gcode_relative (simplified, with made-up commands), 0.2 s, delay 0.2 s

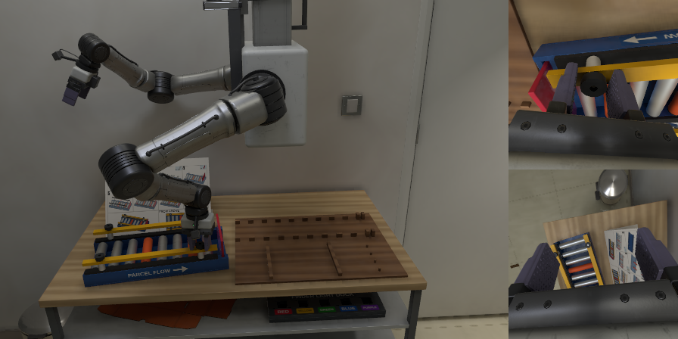R 635 -90 540, 50 0 -87, 0 -100 0, 94. L 243 133 101, 0 0 -100, 99 -16 0, 37. Base. Camera 95 1270 810, -2 -93 -37, -100 4 -3

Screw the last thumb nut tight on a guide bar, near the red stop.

T2 G91 G1 X0.4 Y0.1 Z-0.1 A0.1 B-0.1 C22.2 S37.3
